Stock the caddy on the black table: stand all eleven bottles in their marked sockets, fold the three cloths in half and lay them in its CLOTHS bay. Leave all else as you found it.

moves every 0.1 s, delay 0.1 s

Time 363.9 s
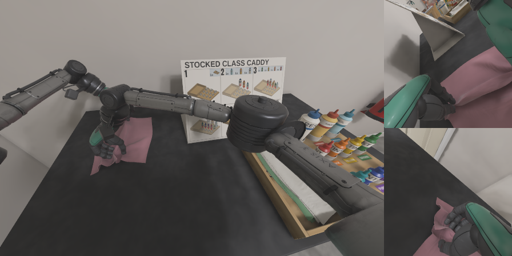C544 R436595311513599503403514478031t515525624i521572625m504569625r488569622l472570609e534543297 L431593356502600500402502479000t515461626i523448626m504449626r488453622l472451609e408544272 E491531

Ri500501501
Ri500500501m500499500
Ri500499501
R501502500500500501500i500498501e502498501
R501503500499500504500
R502503500499500508500i500498500
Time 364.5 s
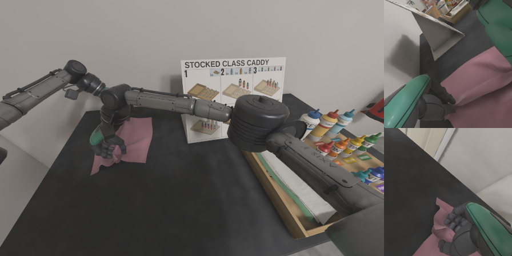C544 R436595311512599503403513478030t515525624i521572626m504568626r488569622l472570609e535543298 L431593356502600500402502479000t515461626i523448626m504449626r488453622l472451609e408544272 E491531

R502504500498500509500i500498500
R502503500498500508500
R502503500498500507500i500498499
R501503500499500505500
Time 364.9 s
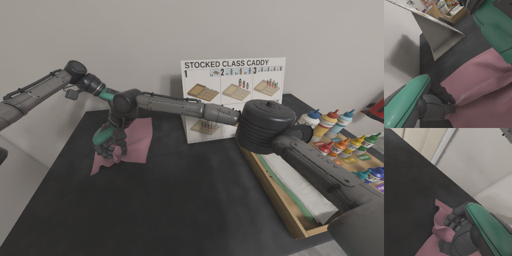C544 R436596311500600500402500478029t515525624i521570626m504568626r488569622l472570609e541547299 L431593356502600500402502479000t515461626i523448626m504449626r488453622l472451609e408544272 E491531

Ri500498499
R500502500
hold
Ri500501501
Rt500502500i500499500m500497499r500496500l500497500
R500502500500500501500t500504500i500496500m500494500r500494500l500495500
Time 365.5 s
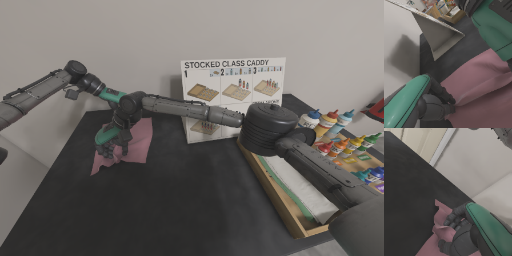C544 R437596311496600499402496478028t515525624i521568625m504568626r488569622l472570609e543548299 L431593357501600500402502479000t515461626i523448626m504449626r488453622l472451609e408544272 E491531

Ri500495500r500494500l500495500
R500502500499499501500t500505500i500496500m500495500r500494500l501494500
R500502500499499501500i500495500m500495500r500494500l501494500
R500502500500500502500t500506500i500495500m500495500r500494499l500494500
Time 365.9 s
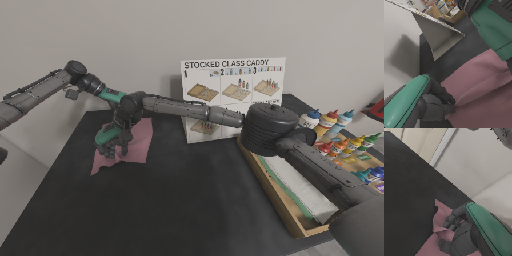C544 R437596311495600499403495478021t515527625i521563625m504562625r487562622l472564609e543549299 L431593357501600500402502479000t515461626i523448626m504449626r488453622l472451609e408544272 E491531

Rt500501500i500495500m500495500r500494499l500494500
Ri500495500m500494500r500494500l500494500
R500503500499500501500i500495500m500495500l500494500
R501503500i500494500m500494500r500495500l500494500
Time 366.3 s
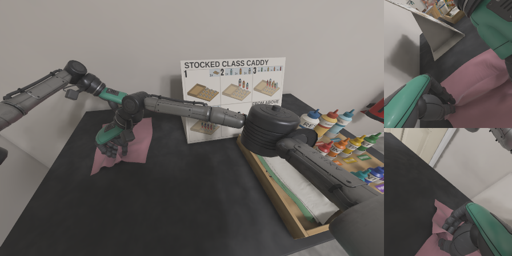C544 R437596311494600499403494478015t516527625i521558626m504555626r487554622l472556610e544549299 L431593357501600500402502479000t515461626i523448626m504449626r488453622l472451609e408544272 E491531

R501503500500500501500i500493499m500494499r500494500l500495500
R501503500500500501500i500492499m500494500
Ri500492498
R501503500499500501500t500510498i499497499m500499499
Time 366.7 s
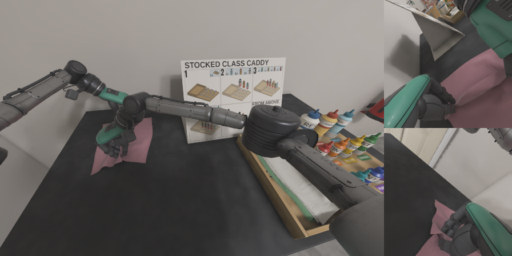C544 R437596311493600499403493478008t515527625i521551626m504548625r487548622l472550610e545550299 L431593357501600500402502479000t515461626i523448626m504449626r488453622l472451609e408544272 E491531

Rt501517496i499495498m500498498
Rt502522494i499493497m500496498
hold
Ri499492497m501496498
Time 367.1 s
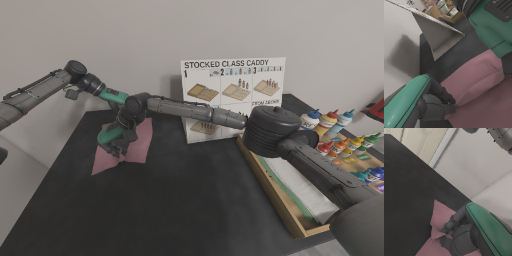C544 R437596311492600498403492478000t515533624i521548625m504547625r487547622l472549610e545550299 L431593357501600500402501479000t515461626i523448626m504449626r488453622l472451609e408544272 E491531

Rt501518495m501496498
Rt501519494i499491496
hold
hold
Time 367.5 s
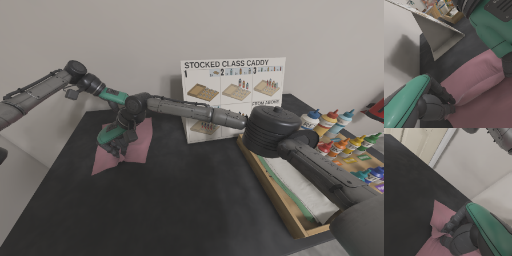C544 R437596311492600498403492478000t515534624i520548625m504546625r487547622l472549610e545550299 L431593357501600500402502479000t515461626i523448626m504449626r488453622l472451609e408544272 E491531

hold
R499500500 L500498500
R499498500500500499500 L500496500
R499494500 L499493500
R500490500501500499500 L500490500
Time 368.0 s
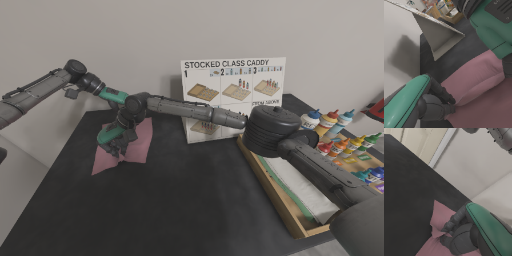C544 R437596311493600498403492478000t515534624i520549625m504547625r487547622l472549610e545550299 L431592356501600500402502479000t515461626i523448626m504449626r488453622l472451609e408544272 E491531

R500487499501500498500 L500487500
R500484499501500497500 L501484499
R500482500501500497500 L500483499
R500483500500500497500e496485502 L500483500
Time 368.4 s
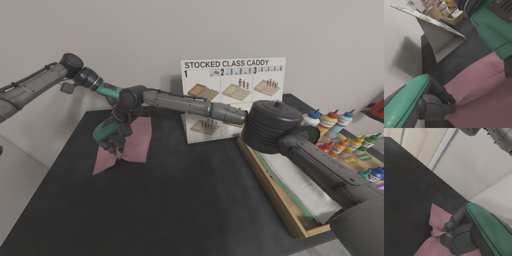C544 R437590311496600499403496478000t515534624i520549625m504547625r487547622l472549610e544546299 L431587356501600501402502479000t515461626i523448626m504449626r488453622l472451609e408542272 E491531

R500489500500500498500e497489501 L500489500
hold
hold
hold
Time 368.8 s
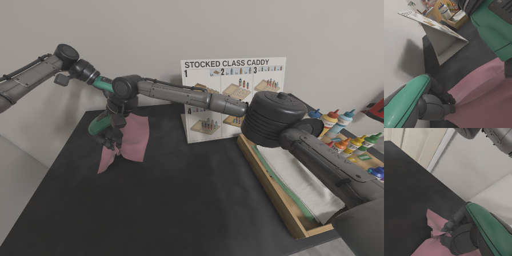C544 R438586311499600500403498478000t515534624i520549625m504547625r487547622l472549610e543542300 L431582356501600501402502479000t515461626i523448626m504449626r488453622l472451609e408540272 E491531

hold
R500495500 L500494500
R500489500 L500489500
R500484500 L500484499
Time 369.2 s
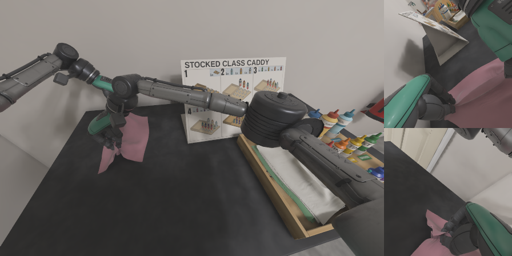C544 R438584311498600500403498478000t515534624i520549625m504547625r487547622l472549610e543542300 L431581356502600500402502479000t515461626i523448626m504449626r488453622l472451609e408540272 E491531

R500482500 L500482499
R500480500 L500479500
R500479499 L501478500
R500479500 L501478500
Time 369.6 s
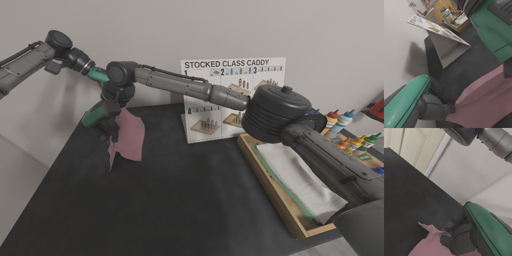C544 R438577311499600500403498478000t515535624i520549625m504547625r487547622l472549610e542539300 L431573357502600500402502479000t515461626i523448626m504449626r488453622l472451609e408537273 E491531

R500480500 L500479499
R500482500 L500482499
R500485500 L500484500e503489501
R500488500 L500488500
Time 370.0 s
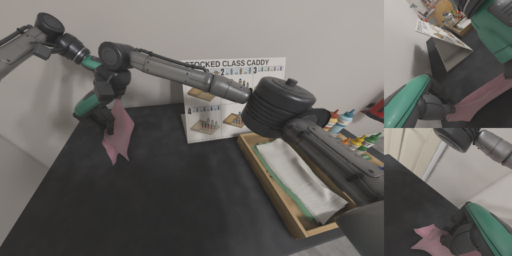C544 R437569311499600500403499478000t515535624i520549625m504547625r487547622l472549610e541535300 L431565356502600500402502479000t515461626i523448626m504449626r488453622l472451609e409533274 E491531

R501491500 L500490500
R500494500
hold
hold
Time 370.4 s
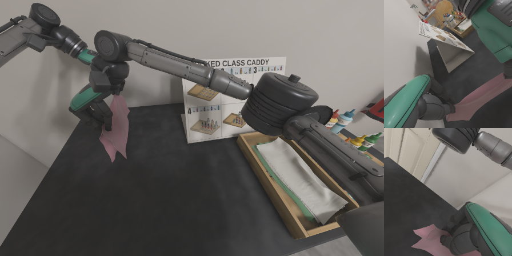C544 R437565312499600500403498478000t515535624i520549625m504547625r487547622l472549610e541533300 L431561356501600500402502479000t515461626i523448626m504449626r488453622l472451609e410530274 E491531

L500499499
hold
hold
hold
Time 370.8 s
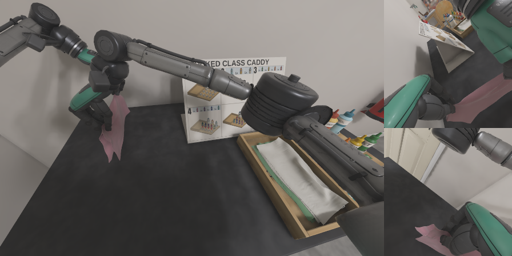C544 R437565312499600500403499478000t515535624i520549625m504547625r487547622l472549610e541533300 L431561356501600500402502479000t515461626i523448626m504449626r488453622l472451609e410530274 E491531

hold
hold
hold
hold
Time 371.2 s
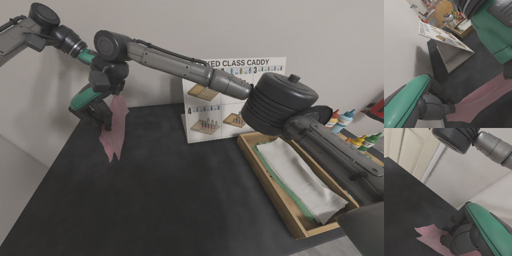C544 R437565311499600500403499478000t515535624i520549625m504547625r487547622l472549610e541533300 L431561356501600500402502479000t515461626i523448626m504449626r488453622l472451609e410530274 E491531

hold
hold
hold
hold
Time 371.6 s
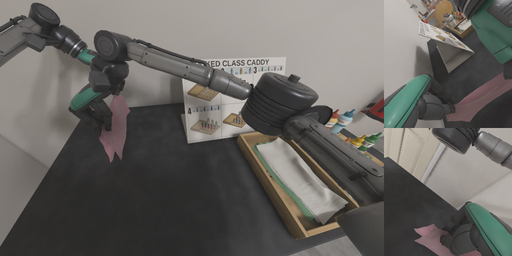C544 R437565311499600500403499478000t515535624i520549625m504547625r487547622l472549610e541533300 L431561356501600500402502479000t515461626i523448626m504449626r488453622l472451609e410530274 E491531

hold
hold
B499498500
B495491499
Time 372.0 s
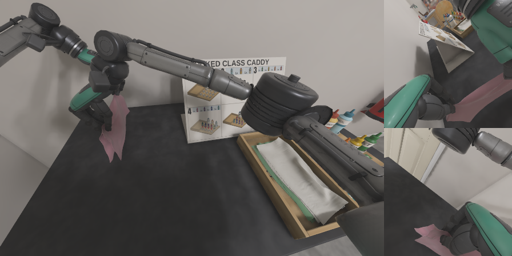C544 R438565311499600500403499478000t515535624i520549625m504547625r487547622l472549610e541533300 L431561356502600500402502479000t515461626i523448626m504449626r488453622l472451609e410530274 E491531

B488481498
L504498499 B481471498
B476462497
B473457496
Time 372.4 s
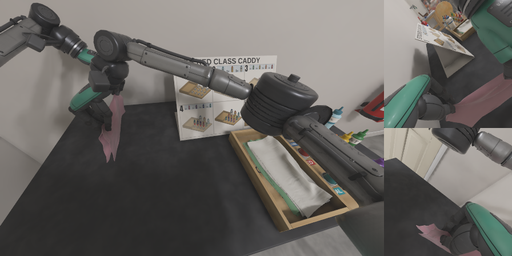C544 R438566311499600499403499478000t515535624i520549625m504547625r487547622l472549610e539533300 L431562356502600500402502479000t515461626i523448626m504449626r488453622l472451609e409530274 E491531

B473457496
L500500500 B475460497
B478466497
B483474498
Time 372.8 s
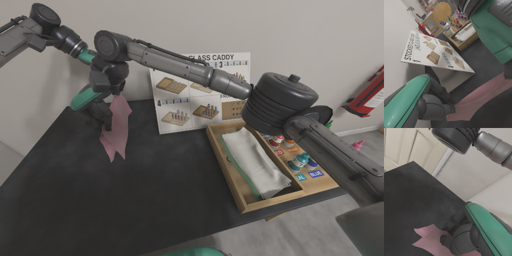C544 R437565312498600500403498478000t515535624i520549625m504547625r487547622l472549610e538533301 L431561356501600500402501479000t515461626i523448626m504449626r488453622l472451609e408530275 E491531

B490485498
hold
hold
hold
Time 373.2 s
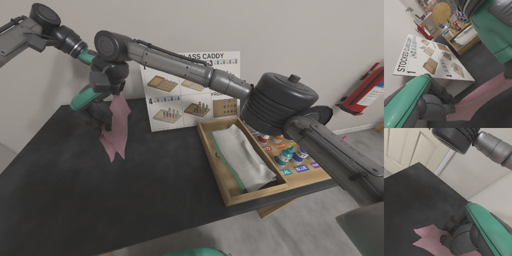C544 R437565312498600500403498478000t515535624i520549625m504547625r487547622l472549610e540533300 L431561357501600501402501479000t515461626i523448626m504449626r488453622l472451609e410530274 E491531

hold
hold
hold
hold
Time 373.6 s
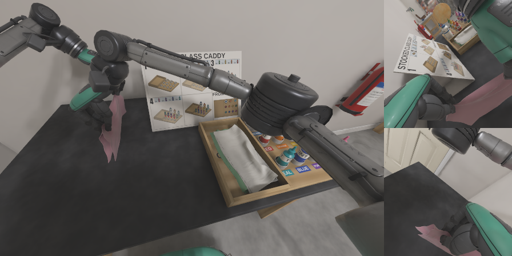C544 R437565312499600500403498478000t515535624i520549625m504547625r487547622l472549610e541533300 L431561356501600500402502479000t515461626i523448626m504449626r488453622l472451609e410530274 E491531

hold
hold
hold
hold
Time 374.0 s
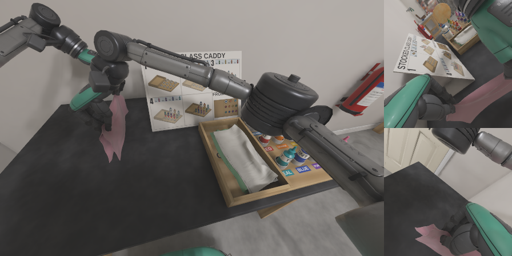C544 R438565311499600500403499478000t515535624i520549625m504547625r487547622l472549610e541533300 L431561356502600500402502479000t515461626i523448626m504449626r488453622l472451609e411530274 E491531

hold
hold
hold
hold
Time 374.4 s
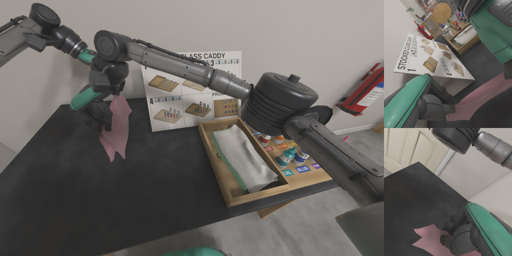C544 R438565311499600500403499478000t515535624i520549625m504547625r487547622l472549610e541533300 L431561356502600500402502479000t515461626i523448626m504449626r488453622l472451609e410530274 E491531

hold
hold
hold
hold
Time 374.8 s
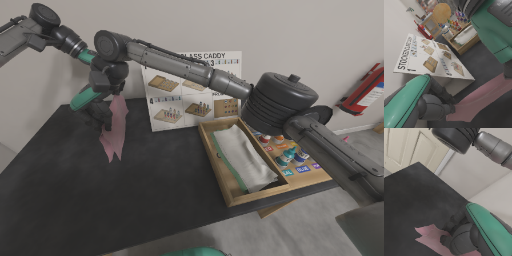C544 R437565312499600500403499478000t515535624i520549625m504547625r487547622l472549610e541533300 L431561356501600500402502479000t515461626i523448626m504449626r488453622l472451609e410530274 E491531

hold
hold
hold
hold
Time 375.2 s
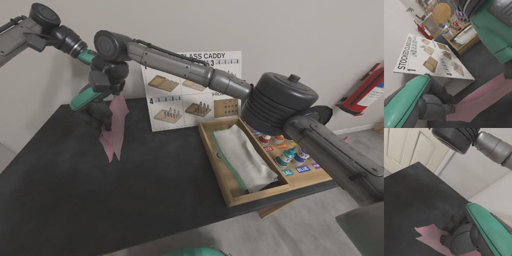C544 R437565312499600500403499478000t515535624i520549625m504547625r487547622l472549610e541533300 L431561356501600500402502479000t515461626i523448626m504449626r488453622l472451609e410530274 E491531

hold
hold
hold
hold
